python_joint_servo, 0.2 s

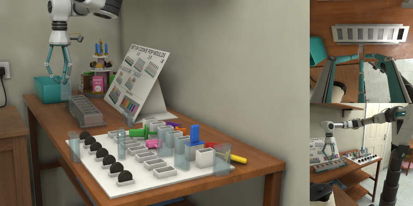R joints 67 40 -74 80 -105 89 40, 571 -184 142, -2 2 -100, -100 5 3, 16, tips 0 -17 199, 15 9 199, -8 4 197. Torso joints 526. Base. Camera -843 -681 419, 97 8 -25, 8 -100 0
arm.servo_j([1.178, 0.705, -1.285, 1.388, -1.838, 1.546, 0.693])
arm.gripper.move(0.016)
arm.move_thumb(0.000, -0.017, 0.199)
arm.move_index(0.015, 0.009, 0.199)
arm.move_middle(-0.008, 0.004, 0.197)
torso.move(0.526)
base.move(0.000, 0.000, 0.000)

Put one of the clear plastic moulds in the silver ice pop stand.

arm.servo_j([1.214, 0.594, -1.257, 1.063, -1.789, 1.537, 0.467])
arm.gripper.move(0.001)
arm.move_thumb(0.001, -0.009, 0.197)
arm.move_index(0.004, -0.002, 0.195)
arm.move_middle(-0.006, 0.003, 0.196)
